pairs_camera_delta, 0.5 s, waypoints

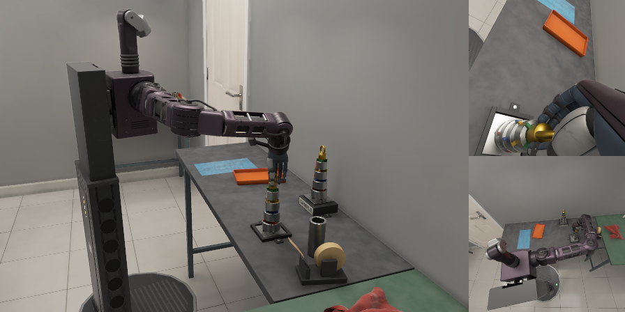R 119 82 1251, -3 100 7, 8 -7 99, 23, tips 13 20 105, 17 55 106, 4 55 106, -10 56 102, -23 57 92. Base. Camera 1478, 1 -94 -34

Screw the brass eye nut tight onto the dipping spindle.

position x=+0 y=+1 z=-1 rotation rx=+0.0 ry=-1.8 rz=-0.6 grip=-19 thumb thumb_x=+3 thumb_y=+33 thumb_z=-14 index index_x=-1 index_y=-17 index_z=-7 middle middle_x=+0 middle_y=-9 middle_z=-4 ring ring_x=+0 ring_y=-5 ring_z=+0 little little_x=+0 little_y=-5 little_z=+0 | base forward=+0 left=+0 turn_left=+0.0
